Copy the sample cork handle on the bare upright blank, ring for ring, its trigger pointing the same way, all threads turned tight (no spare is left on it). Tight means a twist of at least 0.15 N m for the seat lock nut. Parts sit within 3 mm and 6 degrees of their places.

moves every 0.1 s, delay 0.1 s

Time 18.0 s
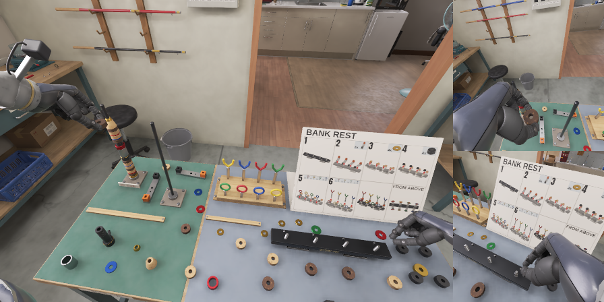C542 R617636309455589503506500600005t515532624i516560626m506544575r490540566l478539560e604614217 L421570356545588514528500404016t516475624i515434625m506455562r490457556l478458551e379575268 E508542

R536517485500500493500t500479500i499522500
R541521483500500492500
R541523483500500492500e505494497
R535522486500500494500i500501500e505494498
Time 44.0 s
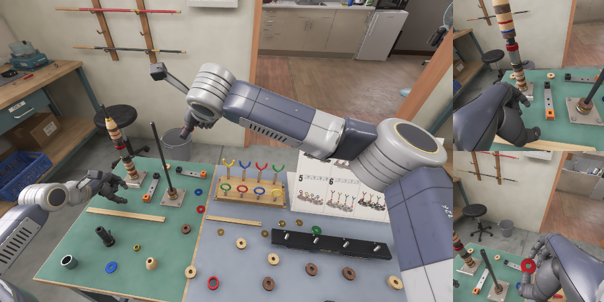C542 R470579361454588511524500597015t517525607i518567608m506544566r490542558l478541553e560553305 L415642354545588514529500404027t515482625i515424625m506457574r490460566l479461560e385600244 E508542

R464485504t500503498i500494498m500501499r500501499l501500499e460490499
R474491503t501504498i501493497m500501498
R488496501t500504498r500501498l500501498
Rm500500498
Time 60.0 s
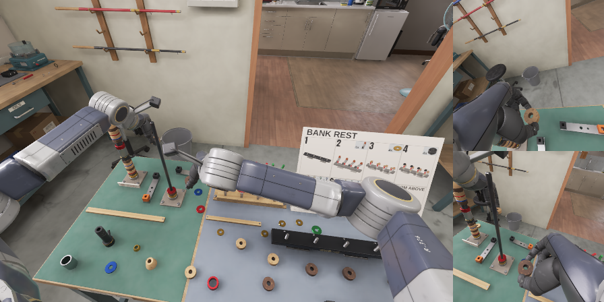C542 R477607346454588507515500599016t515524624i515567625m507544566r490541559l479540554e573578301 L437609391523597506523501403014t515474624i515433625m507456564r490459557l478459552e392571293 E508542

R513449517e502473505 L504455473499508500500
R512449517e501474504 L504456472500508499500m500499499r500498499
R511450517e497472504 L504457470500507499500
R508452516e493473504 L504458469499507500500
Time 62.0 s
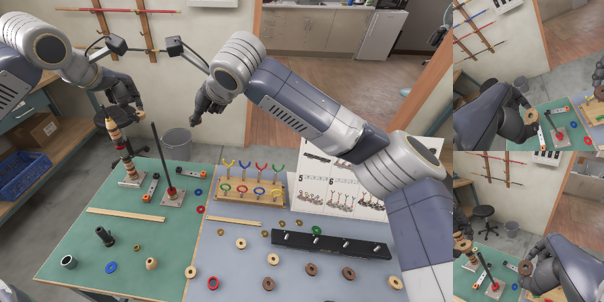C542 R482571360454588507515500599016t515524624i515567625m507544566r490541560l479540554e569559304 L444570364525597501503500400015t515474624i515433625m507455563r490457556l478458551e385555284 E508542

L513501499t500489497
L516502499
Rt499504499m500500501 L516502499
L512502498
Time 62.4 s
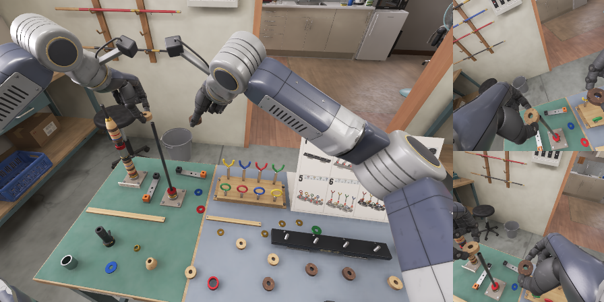C542 R482571360453588507515500599016t515524624i515567625m507544567r490541560l479540554e569559304 L450571364525597501503500400015t515474624i515433625m507455563r490457556l478458551e387555287 E508542

L507504498
L503506499
L501507499
L501509498
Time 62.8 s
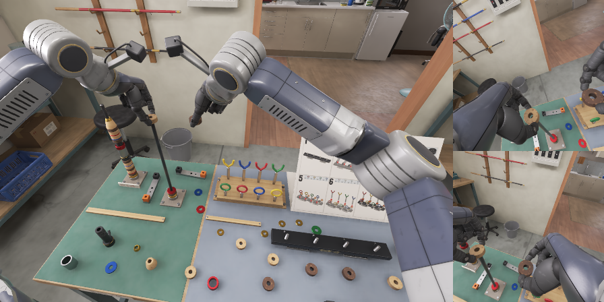C542 R482571360454588507515500599016t514524624i515567625m507544567r490541560l479540554e569559304 L451574364525597501503500400015t515474624i515433625m507455563r490457556l478458551e387556287 E508542

L501509498500500499500
L500507499500500494500e496513495
L498506499501500488500e493520489
R501499498 L497505498501500485500
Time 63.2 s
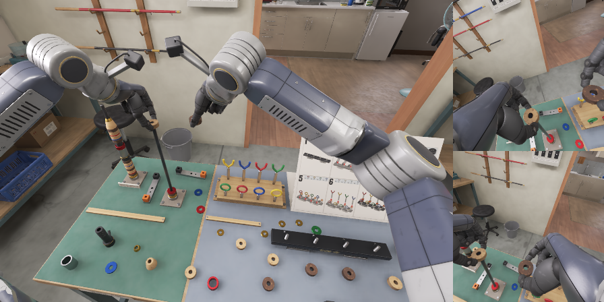C542 R482571360453588507515500599016t514524624i515567625m507544567r490541560l479540554e569559304 L451577364533594501503500400015t514474624i515433625m507455563r490457556l478458551e385562284 E508542

L498507498501500485500
L500517499500500490500
L501530499
L501540498e500524490
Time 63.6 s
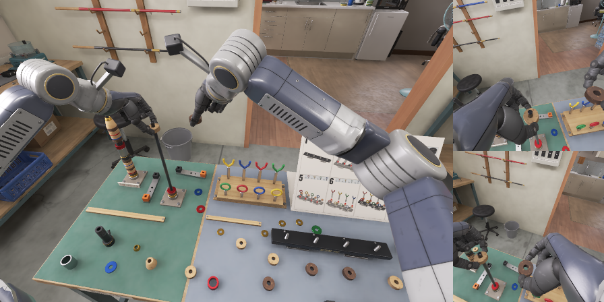C542 R482570360454588507515500599016t514524624i515567625m507544567r490541560l479540554e569559304 L451587364547588501503500400015t514474624i515433625m507455563r490457556l478458551e384573280 E508542

L501546498e501527488
L501548499e503528489
L501549499e505528490
L500549498e506528489
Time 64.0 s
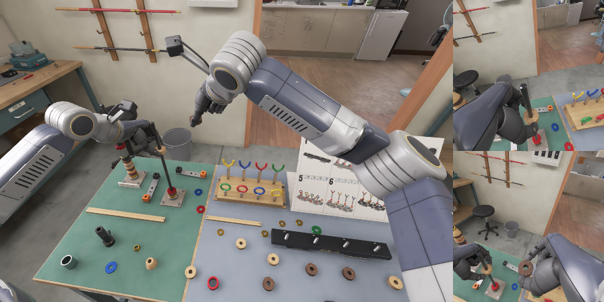C542 R482570360454588507515500599016t514524624i515567625m507544567r490541560l479540554e569559304 L451606364547588501503500400015t514474624i515433625m507455563r490457556l478458551e385586275 E508542

Rt501505500 L500549498e507527489
L501549499e509526490
L501549499e510524490
L501548498e510523490
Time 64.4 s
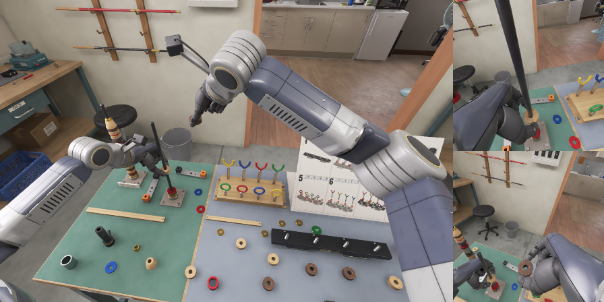C542 R482570360453588507515500599016t515524625i515567625m507544567r490541560l479540554e569559304 L450628364547588501503499400015t514474624i515433625m507455563r490457556l478458551e388597270 E508542

L501546498e511522492
L500539499e510517494
L500530499e508512496
L500518498e505507498
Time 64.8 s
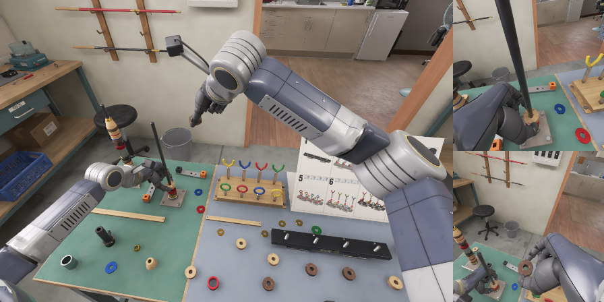C542 R482570360453588507515500599016t515524625i515567625m507544567r490541560l479540554e569559304 L450646364547588501503500400015t514474624i515433625m507455563r490457556l478458551e392605266 E508542

L500508498
L501503499
hold
hold
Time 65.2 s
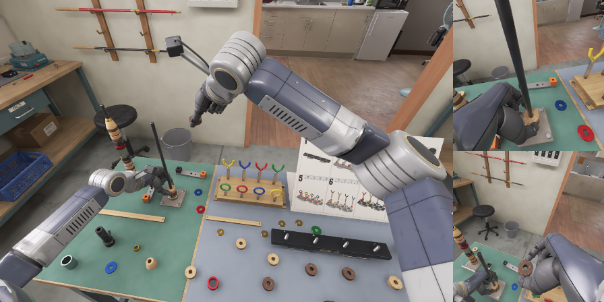C542 R482571360454588507515500599016t515524625i515567625m507544567r490541560l479540554e569559304 L450648364547588501503500400015t514474624i515433625m507455563r490457556l478458551e393606266 E508542

hold
R491499501 L499500499t501492499i501509498
R481499502 L497499499t500497500i500503500
R469500503 L489497498t500501500i500499500
R461500504e466492502 L479495498t499502500i500498500
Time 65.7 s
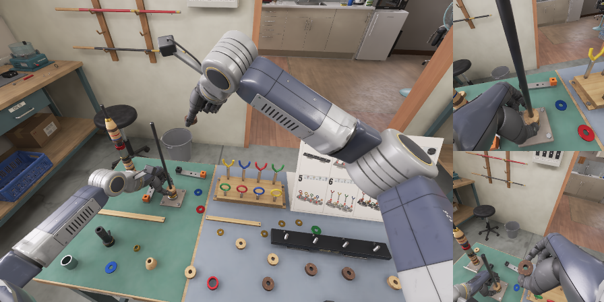C542 R476571361453588507515500599016t515524625i515567625m507544567r490541560l479540554e561558305 L449648364547588501503500400016t515475624i515432626m507455563r490457556l478458551e392606265 E508542

R457499505t501505499i501494499 L469491498t499504500i500497500
R459499505t501506498i501493498m500501499r500500499 L462488497t500507500i500493500m500501504r500502504l500501503
R467500503t501508498i501492498m500501498r500501498l500501499 L458486497i500494500m500502507e490488491
R477500502t500509498i501491498l500501498 L458486498m500502507r500502507l501502506e490488493
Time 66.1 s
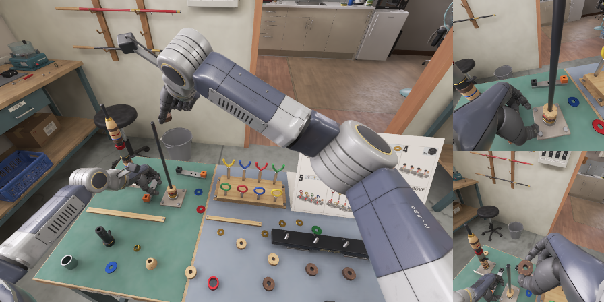C542 R456571364454588506514501599016t515524624i515566625m507544566r490542559l479541554e545555305 L433644364547588501503500400024t514480624i515426625m507456566r490458558l478459553e389602261 E508542

R487500501t500508498i501493498m500500498r500501498 L460486498m500501507r500500504e492490495
R494501500t500505499i501496499m500500499 L463486497r500500504l500500503e494492496
R499501499m500500501r500500501l500500501 L470488498m500500503r500500502l500500502e496493498
L480492498r500500502l500500502e497495500
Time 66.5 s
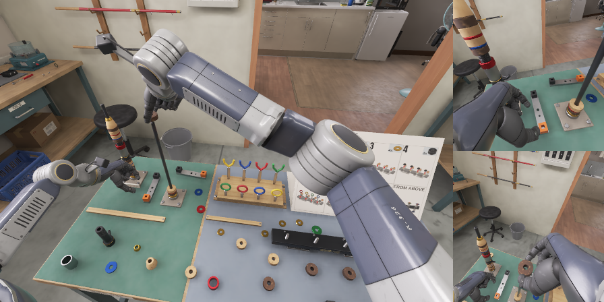C542 R452571365454588507515500599017t515524624i515567625m507544565r490542557l478541552e540554304 L416638363547588501503500400026t515482624i515425625m507457573r490459564l478460558e386598259 E508542

L490496498m500500501r500500502
R501499499
Lr500501501
Lr500501501
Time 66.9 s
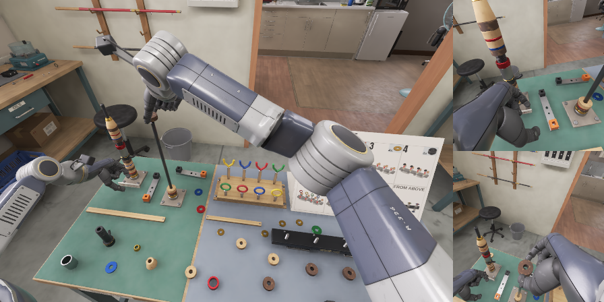C542 R452571365454588507515500599017t515524624i515567625m507545566r490542559l478541553e540554304 L413638363547588501503500400026t515482624i515425625m507457574r490460566l478461559e385598258 E508542

hold
R501501498
R501503498
R502505499
R502505499
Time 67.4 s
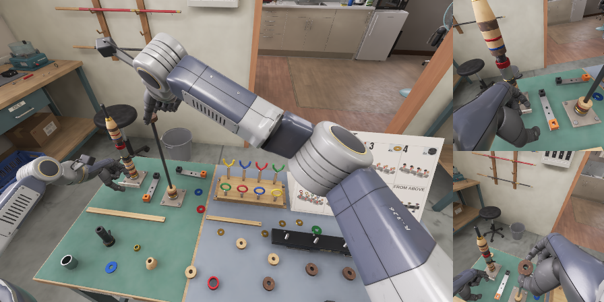C542 R452573365454588507515500599017t515524624i515567625m507545566r490542559l478541553e540555304 L413638363547588501503500400026t515482624i515425625m507457574r490460566l478461559e386598258 E508542

R501507498
R501511498
R501520499
R501530499e506514501
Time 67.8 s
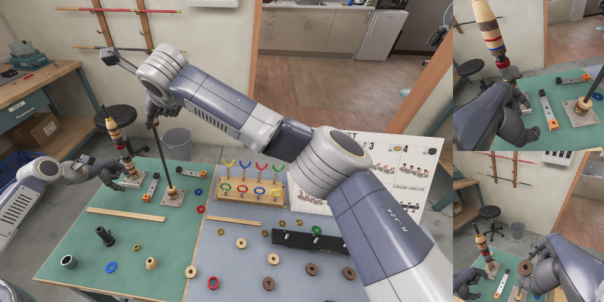C542 R452578365453588507515500599017t515524624i515567625m507545566r490542559l478541553e541559305 L413638363547588501503500400026t515482624i515425625m507457574r490460566l478461559e386598259 E508542

R501540499
R501546499
R501548499
R501548499e503523498
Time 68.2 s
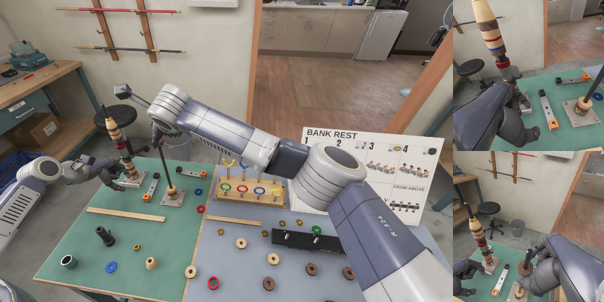C542 R452598365454588507515500599017t515524624i515567625m507545566r490542559l478541553e544569305 L413638363547588501503500400026t515482624i515425625m507457574r490460566l478461559e385598259 E508542

R501548499
R501548499
R501548499
R501548499e498521494
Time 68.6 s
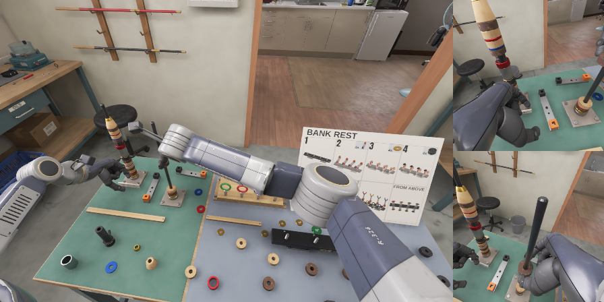C542 R452619365454588507514500599017t515524624i515566625m507545566r490542559l478541553e545579303 L413638363547588501503500400026t515482624i515425625m507457574r490460566l478461559e385598259 E508542

R501548499e496518494
R501546499
R501539499
R501529499
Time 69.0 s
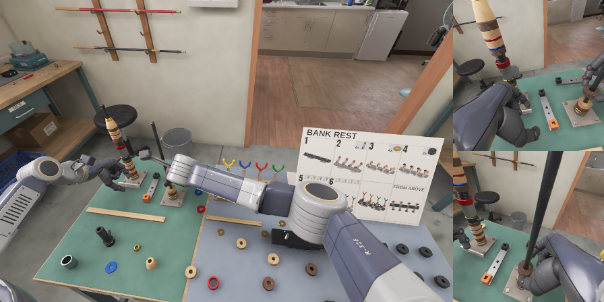C542 R452640365453588506514500599017t515524624i516566625m507545566r490542559l478541553e543588300 L413638363547588501503500400026t515482624i515425625m507457574r490460566l478461559e386598259 E508542

R501518499
R501509499t501505499m500500501r500499501l501499501
hold
hold
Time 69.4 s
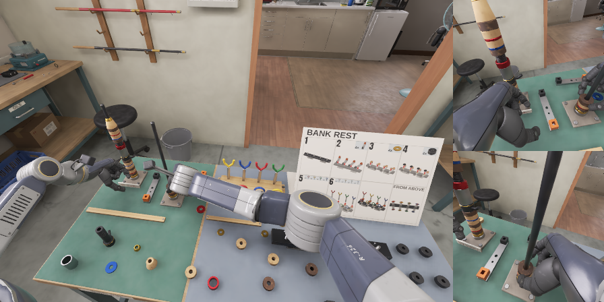C542 R452645365453588507515500599017t516524624i516566625m507544566r490541559l479540554e542590299 L413638363547588501503500400026t515482624i515425625m507457574r490460566l478461559e386598259 E508542

R502499499t501504499i500496499
R505499498t500501500i500499500
R514497496t500499500i500501500
R523495492t499498500i500502500e526501502
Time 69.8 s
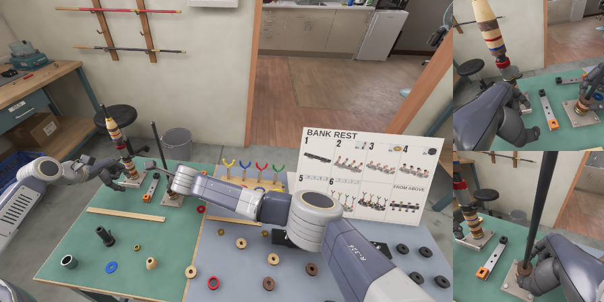C542 R456644364454588507515500599018t516523624i515567625m507544567r490541560l479540554e545591299 L414638363547588501503500400026t515482624i515425625m507457574r490460566l478461559e386598258 E508542

R531494483t499496500i500505500e538504500
R534495471t500489500i500513500m500500502r500500502l500500502e542509496
R527499460t500491500i500512500m500499505r500499505l500499504e536513492
R517501453m500500505l500499504e526514490
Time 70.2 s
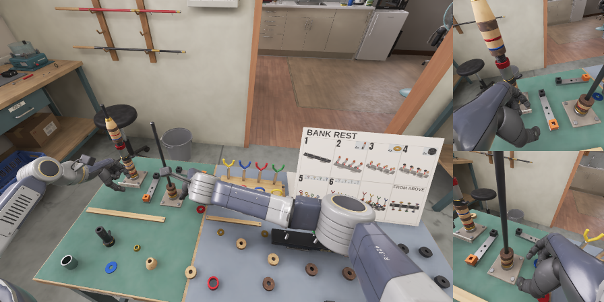C542 R467643353453588507515500599031t516515624i515578625m507544569r490541562l479540556e562595297 L413638363547588501503500400026t515482624i515425625m507457574r490460566l478461559e385598258 E508542

R510503450i500503500m500499505r500499503e519515489
R508504450r500500502l500500502e514514489
R508505449e512514489
R509505449e510514488
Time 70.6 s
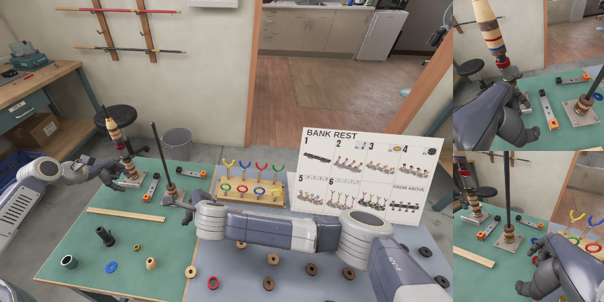C542 R471645332453588507515500599034t515512624i515581625m507543573r490540565l479539559e569601292 L413638363547588501503500400026t515482624i515425625m507457574r490460566l478461559e386598259 E508542

R509505449e508515488
R508504449m500500501e505514488
R508506450e503514488
R507508453e502513488
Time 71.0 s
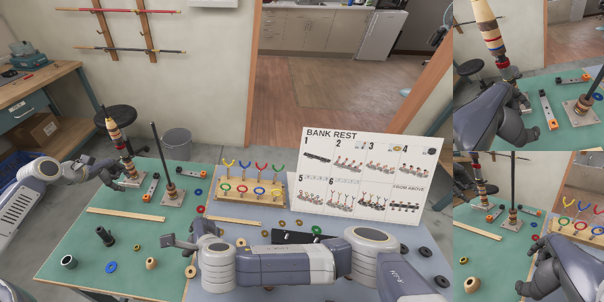C542 R475647308453588507515500599035t515512624i515581625m507543574r490540566l478539559e572607287 L413638363547588501503500400026t515482624i515425625m507457574r490460566l478461559e385598259 E508542

R505511465e500511490
R504512478e500508493
R502509490
R501503496
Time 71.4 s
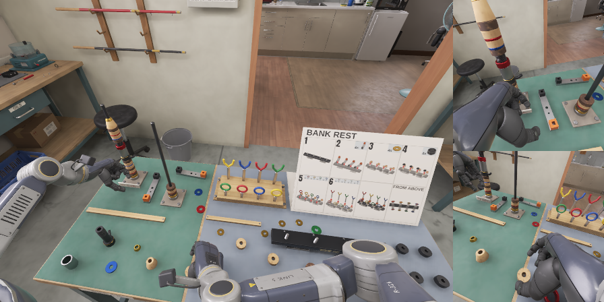C542 R476651300453588507515500599035t515512624i515581625m507543574r490540566l478539559e572611283 L413638363547588501503500400026t515482624i515425625m507457574r490460566l478461559e385598259 E508542

hold
hold
R501510499t500505500i500496500
R501520500i500495500
R501520500t500505500
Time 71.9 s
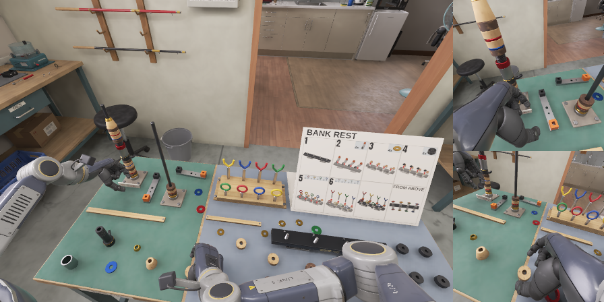C542 R476656300454588507515500599030t516516624i515578625m507543574r490540566l478539559e573613282 L413638363547588501503500400026t515482624i515425625m507457574r490460566l478461559e385598259 E508542

R501515499t500504500i500495500e500501499
R501509498i500495500
Rt499503500
Rt499503500i499496500
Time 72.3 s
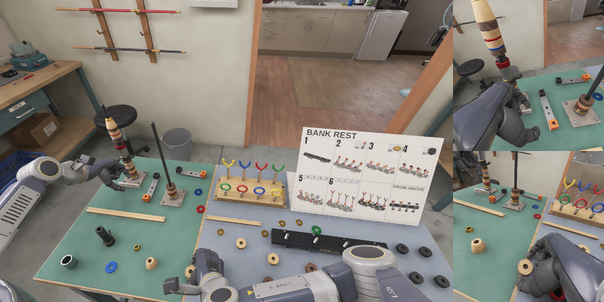C542 R476660300453588507515500599024t516519624i515573625m507543574r490540566l478539559e573613281 L413638363547588501503500400026t515482624i515425625m507457574r490460566l478461559e385598259 E508542

Rt499504500i499496500
Rt500504500i500495500
Rt499504500i500495500
Rt500504500i501495500
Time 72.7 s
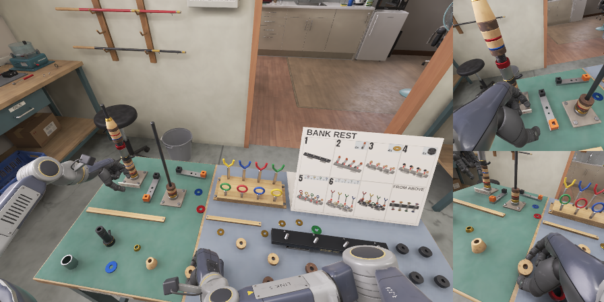C542 R476660300453588507515500599018t515523624i515568626m507543574r490540566l478539559e573613281 L413638363547588501503500400026t515482624i515425625m507457574r490460566l478461559e385598259 E508542

R501497499t500501500i500498500
R501487500t500505499i501495499m500500499r500500499l500500499
R500475502t500509498i501491497m500500497r500500497l501500497
R499463507t501506499i501494498e496490511
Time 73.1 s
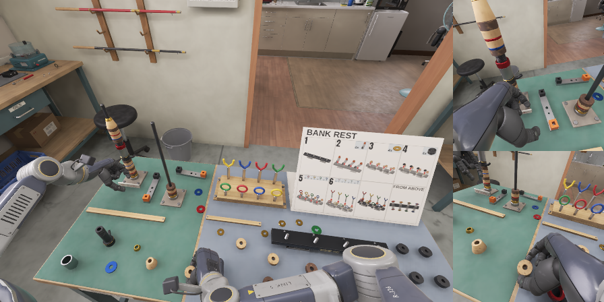C542 R476656300454588507515500599017t515523624i515567626m507543574r490540565l478539559e573612282 L413638363547588501503500400026t515482624i515425625m507457574r490460566l478461559e385598259 E508542

R497455513t500504499i500496499m500500497r500500497e494485516
R496454520t501504499m500500497r500500497l500500498e493482517
R495457526m500500497e493481518
R494459530m500500497r499501498l500501498e492479518
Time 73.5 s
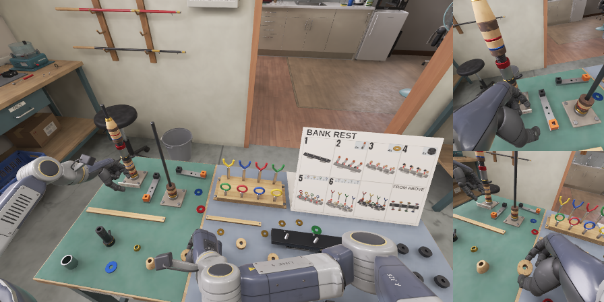C542 R474638307454588507515500599017t515523624i515567625m507543570r491540561l479539556e570605290 L413638363547588501503500400026t515482624i515425625m507457574r490460566l478461559e385598259 E508542

R494459531e492477517
R494459531e492476516
R494460532e492476515
R494460532e491476514
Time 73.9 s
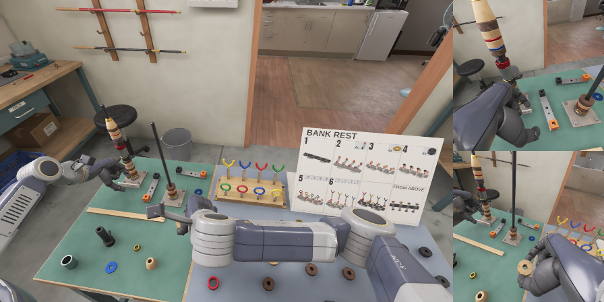C542 R471620321454588506514500599017t515524624i515567625m507543568r490541560l479540554e566594297 L413638363547588501503500400026t515482624i515425625m507457574r490460566l478461559e385598259 E508542

R494460532e490474513
R494460532e490474512
R494459532e489474511
R494459531e488475509
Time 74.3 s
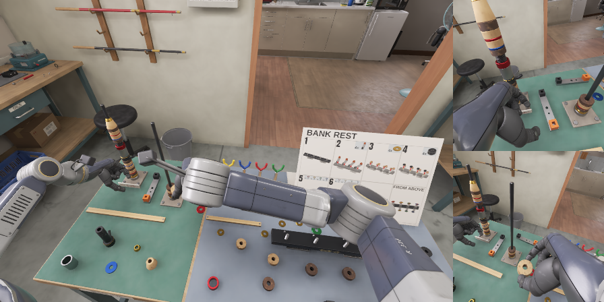C542 R468600338454588506514500599017t515524624i515567625m507543568r490541560l479540554e562583302 L413638363547588501503500400026t515482624i515425625m507457574r490460566l478461559e385598259 E508542

R494460531e486473508
R494460531e485472507
R494460531t500505499i501495499m500501499e484473505
R493460531t500504499e482473503
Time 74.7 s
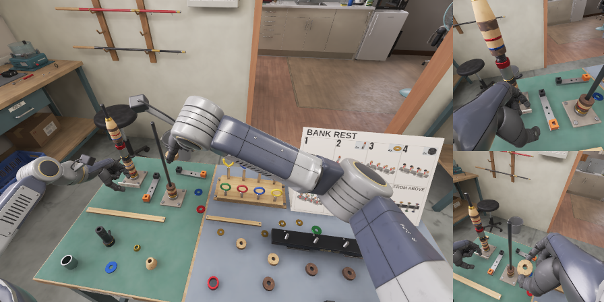C542 R466585350454588506514501599017t515524624i515567625m507543568r490541560l479540554e555570305 L413638363547588501503500400026t515482624i515425625m507457574r490460566l478461559e385598258 E508542

R491463530t500505499r500501499e477472502 L501499499
R489473522t500506499i501494498l500500499
R488483513t501507499i501493498m500500499r500501498l500501498
R493491505t501506499i501494499m500500498r500501498
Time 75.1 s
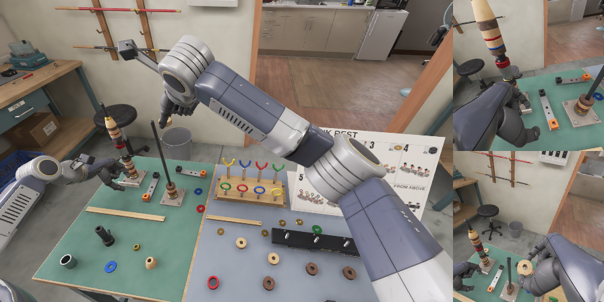C542 R460570363454588506514501599017t515524624i515566625m507544566r490542559l478541553e546560305 L413637363547588501503500400026t515482624i515425625m507457574r490460566l478461559e385597258 E508542

R499497500t500504500i500496500r500500499
Ri500496499m499500500l501500501
Rr500500501
Rm500500502r500500501
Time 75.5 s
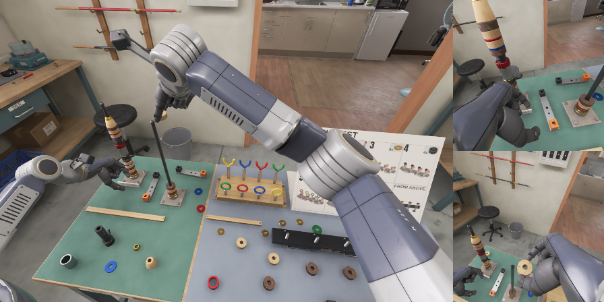C542 R460569363453588507515500599017t515523625i515566625m506544565r490542558l479541553e545559305 L413637363547588501503500400026t515482624i515425625m507457574r490460566l478461559e385597259 E508542

hold
R498500499
R492500501
R488500502
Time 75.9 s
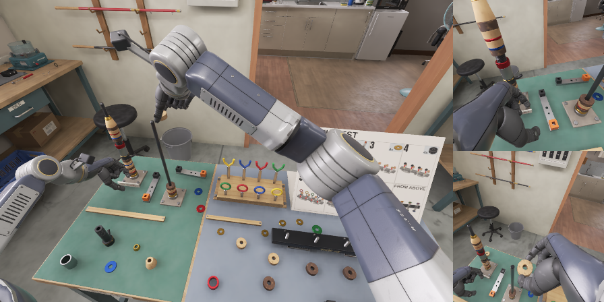C542 R459569363454588507515500599017t515523625i515567625m507544567r490542559l479541554e543559305 L413637363547588501503500400026t515482624i515425625m507457574r490460566l478461559e385597259 E508542

R486500501
R489501501
R493503500
R497505500
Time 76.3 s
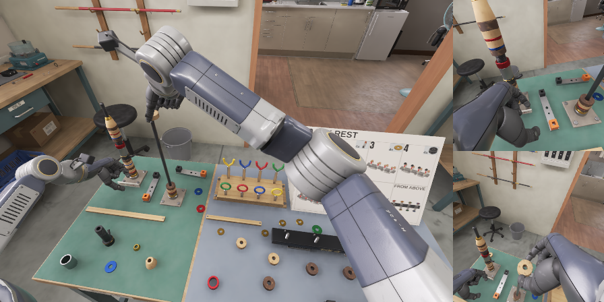C542 R453570365454588507515500599017t515523625i515567625m507544567r490542559l479541554e539558304 L413637363547588501503500400026t515482624i515425625m507457574r490460566l478461559e385597259 E508542

R500507499
R501508499
R502509499
R501517498t501505499l500499500
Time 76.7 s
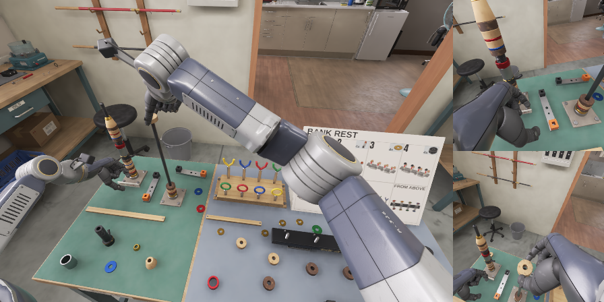C542 R452573365453588507515500599017t515523625i515566625m507544567r490542559l479541554e539561304 L413637363547588501503500400026t515482624i515425625m507457574r490460566l478461559e385597259 E508542

R501529498
R501540499e508521500
R502549499e509525499
R502553499e507529497
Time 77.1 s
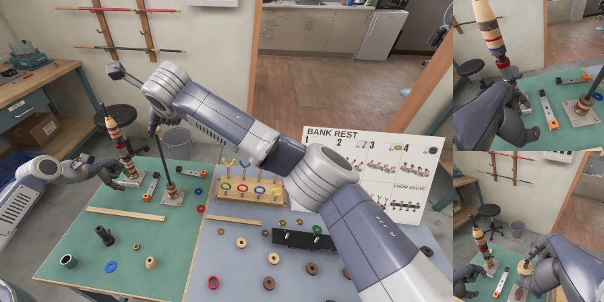C542 R452588365454588507515500599017t516523624i515566625m507544567r490542559l478540554e542570304 L413637363547588501503500400026t515482624i515425625m507457574r490460566l478461559e385597259 E508542

R501554499e504528496
R501554499e503527495
R501554499e502527493
R501554499e500525492
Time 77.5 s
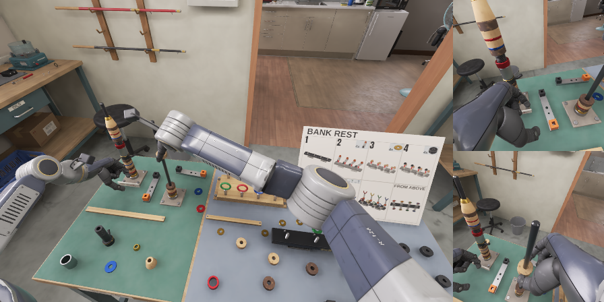C542 R452612365454588507514500599017t516523624i515566625m507544567r490542559l478540554e544582302 L413637363547588501503500400026t515482624i515425625m507457574r490460566l478461559e385597259 E508542

R501554499e498524491
R501549499e496520492
R501540500
R501527499
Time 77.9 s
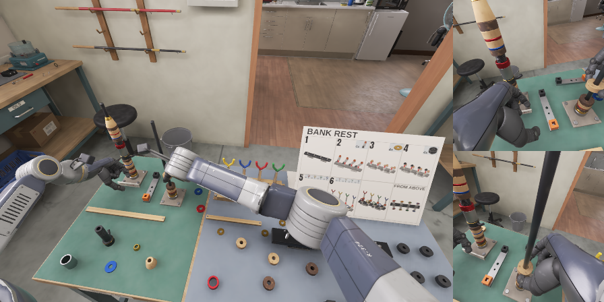C542 R452637365454588506514500599017t516523624i515566625m507544567r490542559l478540554e543591299 L413637363547588501503500400026t515482624i515425625m507457574r490460566l478461559e385597259 E508542

R501514499
R501505499
hold
hold
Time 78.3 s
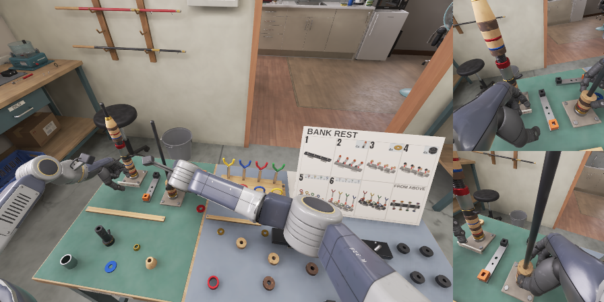C542 R452641365454588507515500599017t516523624i515566625m507544567r490542559l478540554e542593298 L413637363547588501503500400026t515482624i515425625m507457574r490460566l478461559e385597259 E508542

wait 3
R501499500
hold
Ri500498500
Rt500507499i500497500
Rt501508498i501495499m500500499
R502499500t501507499i501496499r500500499l500501499
R503499500t500502500i500499500l500500499
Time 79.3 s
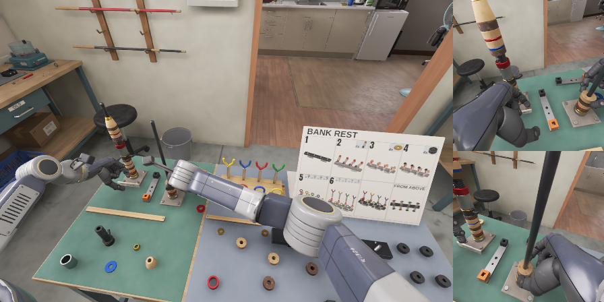C542 R452641365454588507514500599017t516523624i515565625m507544566r490542559l478540553e542593298 L413637363547588501503500400026t515482624i515425625m507457574r490460566l478461559e385597259 E508542

R505499499t500499500i500502500m500500501r500500501l500500501
R512497498t500498500i500503500m500500501r500500501l500499501
R521495496t500497500i500504500
R532492494t500496500i500506500e532504501
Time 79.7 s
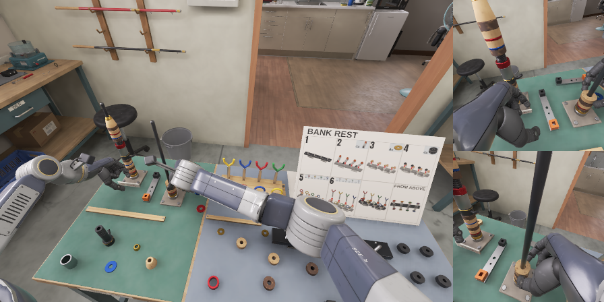C542 R456640365454588507515500599020t516521625i515567625m507544567r490542559l478540554e548594298 L414637363547588501503500400026t515482624i515425625m507457574r490460566l478461559e386597259 E508542

R539489493i500507500m500500504r500500502l501500502e539504499
R543487493m500499505l501499504e540505496
R543487493m499500505e539505493
R542487492m499500504r500500502e537503492
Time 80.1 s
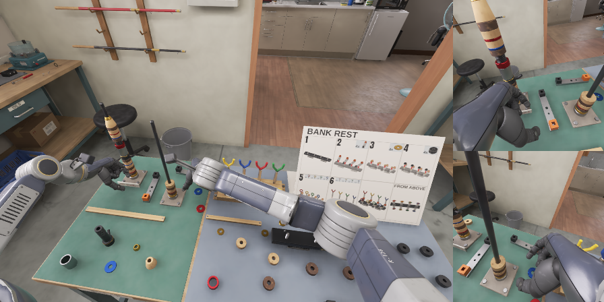C542 R475635362453588507515500599027t516517625i515575625m507543571r490542561l479539557e565596296 L413637363547588501503500400026t515482624i515425625m507457574r490460566l478461559e385597259 E508542

R539488493i500501500r500500502l500500502e534502491
R531490495t500501500e525501492
R521493496r500500502e517500494
R511496497
